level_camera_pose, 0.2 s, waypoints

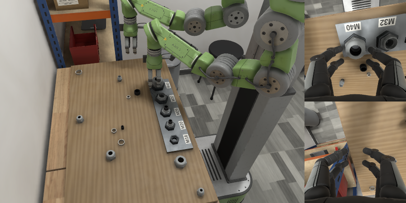R -97 735 1079, 0 100 0, 0 0 -100, 37, tips 19 -26 147, 18 27 146, -18 26 146, -18 -26 147. L 16 765 874, 0 100 0, 3 0 -100, 61, tips 18 38 146, 18 -38 147, -18 -38 146, -18 38 146. Base. Camera 832, 1 72 69, 100 -1 0
R476684520500600500500500400037t500500500i500500500m500500500r500500500 L504691468500600500503500400061t500500500i500500500m500500500r500500500 B500500500

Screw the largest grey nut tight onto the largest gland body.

L505691466500600500554500416060
